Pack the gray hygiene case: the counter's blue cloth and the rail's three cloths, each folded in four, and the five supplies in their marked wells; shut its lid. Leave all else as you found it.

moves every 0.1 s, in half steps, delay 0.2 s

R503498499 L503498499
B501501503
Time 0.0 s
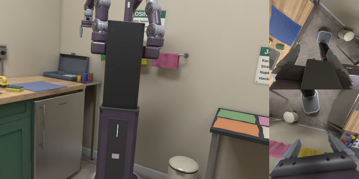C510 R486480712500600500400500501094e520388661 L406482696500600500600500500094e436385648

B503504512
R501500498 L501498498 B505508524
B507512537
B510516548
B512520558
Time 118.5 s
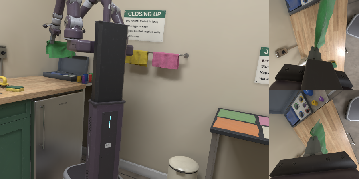C510 R358503736469590531564544437002e422403704 L329502706469590531564544437002e375397657

R443560540507486508500 L459560526505486507500
R439560543507486508500 L458560528505486507500
R439560540507486508500 L458562528507486508500
R439562538507486508500e476546517 L459562526507486508500e488590514
R440560537504486509500e461580532 L459560526505486507500e482582522
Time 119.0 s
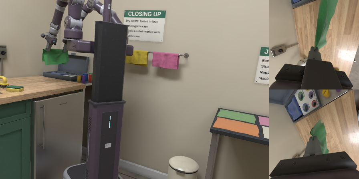C510 R342519746460586531569551448002e410421712 L317519713460586530569551448002e372421661

R439560538504486509500 L460560524504488509500e480578526
R439562538504488509500 L462562525504488509500
R438558537504488509500 L461560527504488509500
R440564534503486506500 L460562524504486509500
R442566533504486509500 L460564524504488509500
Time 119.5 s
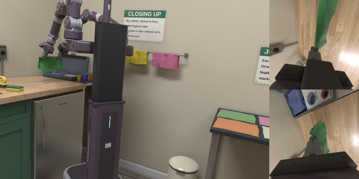C510 R327536756451582529571557458002e401443719 L306536720451582529571557458002e367441667

R445568528504488509500 L461568523504490509500
R451568524504490509500 L465568520505492507500
R465558516504494509500e515650501 L472558515505494507500e475558527
R480536508503496508500 L480542508503496506500
R496514500 L491520504
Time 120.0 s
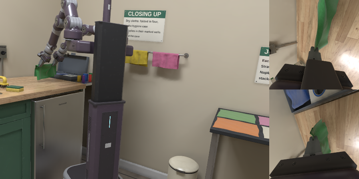C510 R313554764444579526572561467002e400477722 L295554725444579526571562467002e361462673

L500504500
L504496500501500503500
hold
hold
hold
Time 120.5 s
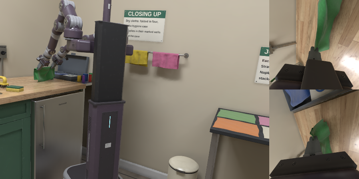C510 R311558764442577526570564468002e402487721 L293558726442577526570564468002e361465674

hold
L503496499
L503494499
hold
hold
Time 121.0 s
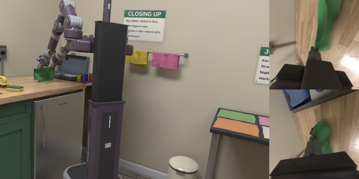C510 R311558764442577526570564468002e402487721 L293558726441577526570564468002e361465674

hold
R509506496 L508508497
R514516494 L513518496e500512504
R523524491 L520524492
R529524488 L526522489
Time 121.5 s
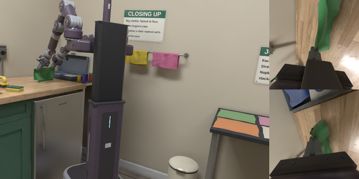C510 R311560764442577526570564468002e402486721 L294560726441577526570564468002e361466674

R532516485 L532516485
R538506484e494472503 L536508483e513494496
R542502484503502499500e492446503 L540502480e513486498
R549502480500500500500e490442506 L542502479e515486497
R548498478 L545500478
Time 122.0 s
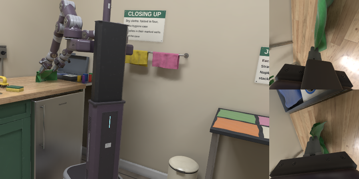C510 R319564761442577527570564468002e400474722 L302564723441576527570564468002e365467672

R548500478 L548500478
R542502479 L541500481
R535500484 L532498485
R520498492 L518498491
L508498497
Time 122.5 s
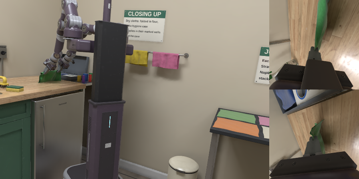C510 R330564756442577526570564468002e399462723 L312565718441576527570565468002e368462672

hold
hold
hold
hold
R510500494 L510500494
R521502490502500501500 L518502491
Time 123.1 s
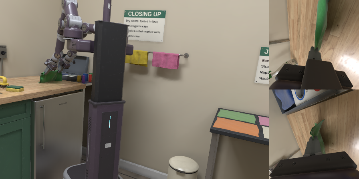C510 R330564755442577526570564468002e399462723 L312565718441577527570564468002e368462673

R530508486 L529506488
R535510484 L538510484
R538514484501500503500 L539514482501500503500
R541516483 L539516482
R538518484 L536518483501500503500
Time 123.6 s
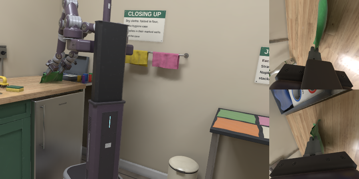C510 R336566753442577527570564469002e399460722 L319567715441576527569565468002e370461674

R535518484501500503500 L536518483e508510515
R534522486 L535520484501500503500e508510520
R534524486501500503500 L533522484e509516518
R532528485501500503500 L533526484501500503500e510522516
R532526485501500503500 L531526484e510524521
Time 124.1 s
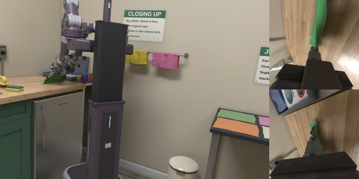C510 R345572749440575527568566469002e399463723 L327572711439575527568566469002e373463678

R532526485503500504500 L531526484501500503500e509524523
R532526487 L532524487503500504500e511526522
R532526485501500503500e503516499 L532524485e515528519
R532526487501500503500 L530524486501500503500
R526520489 L524520488
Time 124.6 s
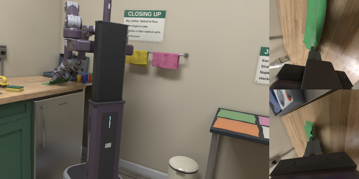C510 R353579745438573528567568470002e399469723 L335580708438573528566568470002e376470683

R518514491501500503500 L518514491
R510506494 L513508493
hold
R503500499 L501498498502500501500
hold
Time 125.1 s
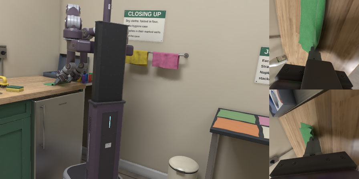C510 R358584743437572529566569470002e400473722 L340584705437572528566569470002e379473684

hold
hold
R504494497500500500510 L503494499500500500510
R504490497500500500521 L505492498500500500522
R504490497 L505490498
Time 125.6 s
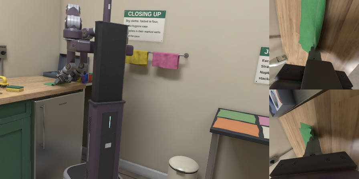C510 R358583743437572529566569470013e400472723 L340584705437572529566569470013e379473683

R505490498 L506494497
L505494498
hold
hold
hold
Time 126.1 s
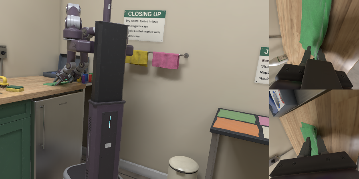C510 R358582743437572529566569470023e400471723 L341582705437572529566569470024e380472683

hold
R514496494501500498503 L513496493498500499500
R526494489499500497505 L526494489498500499504
R535488484497500496500e501496503 L535488484497500496500e518482509
R536480483497500494500e500490504 L536480483497500494500e513472514
R530468486495500488500 L527466487497500489500
R521458490494500486500 L521458490494500486500
